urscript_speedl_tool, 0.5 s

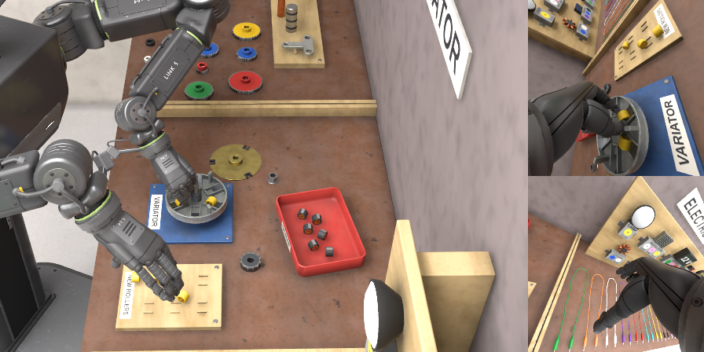R -156 893 713, 0 100 0, 92 0 -39, 81, tips 13 -10 103, 18 89 104, 3 90 105, -11 90 102, -24 88 86. L -152 1169 1127, 24 96 15, -54 0 84, 6, tips 13 -25 104, 13 -50 106, 6 -38 53, -8 -36 47, -18 -35 43. Base. Camera 1235, 1 70 71, 100 -1 0

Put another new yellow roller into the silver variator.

speedl(in_tool([0.000, 0.000, 0.000, 0.00, 0.00, 0.00]), a=5) # right
rq_move(0) # right
set_thumb([0.000, 0.000, 0.000]) # right
set_index([0.000, 0.000, 0.000]) # right
set_middle([0.000, 0.000, 0.000]) # right
set_ring([0.000, 0.000, 0.000]) # right
set_little([0.000, 0.000, 0.000]) # right
speedl(in_tool([-0.004, -0.003, -0.024, 0.00, 0.01, 0.02]), a=5) # left
rq_move(212) # left
set_thumb([-0.001, 0.011, 0.000]) # left
set_index([-0.003, -0.013, 0.000]) # left
set_middle([0.000, 0.003, 0.006]) # left
set_ring([0.000, -0.001, 0.004]) # left
set_little([-0.001, 0.002, 0.006]) # left
set_base([0.000, 0.000, 0.000])
